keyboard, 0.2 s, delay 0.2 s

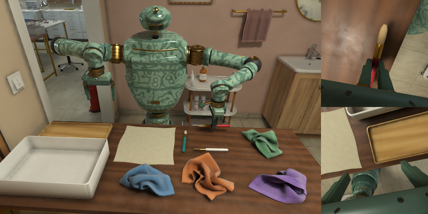R -280 466 870, 1 100 1, -100 1 6, 110. L 278 641 888, 0 100 0, 0 0 100, 13. Base. Camera 686, 0 51 86, 100 0 0

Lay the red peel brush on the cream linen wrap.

L> a41 r12 s5 x4
